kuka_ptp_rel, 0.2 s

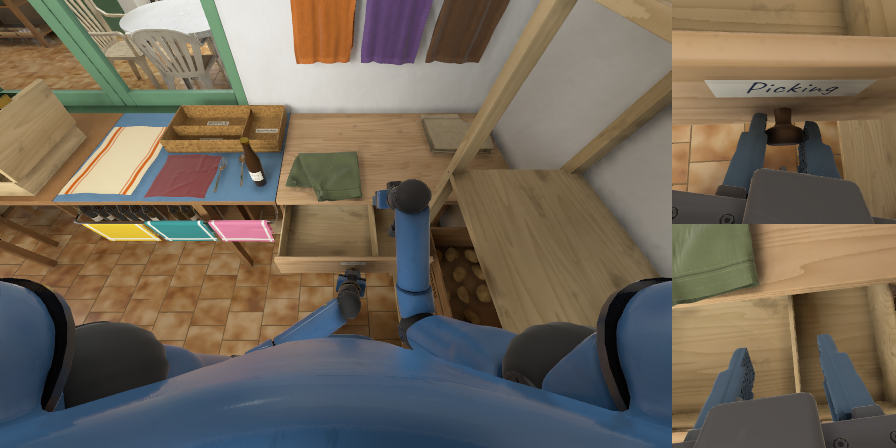R joints -9 9 128 -3 -101 3, 546 -156 966, 59 4 -81, 7 -100 0, 55. L joints -56 -7 92 -35 -57 56, 401 -64 698, 66 -13 -74, -19 -98 0, 29. Torso joints 628. Base. Head 0 58. Camera 101 0 1539, 53 0 -85, 0 -100 0

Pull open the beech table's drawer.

R: PTP_REL {A1 0.01, A2 0.02, A3 -0.06, A4 0.01, A5 0.02, A6 0.00}
L: PTP_REL {A1 -0.87, A2 -0.47, A3 1.56, A4 2.34, A5 -2.65, A6 -1.56}
L: GRIP(23.3)
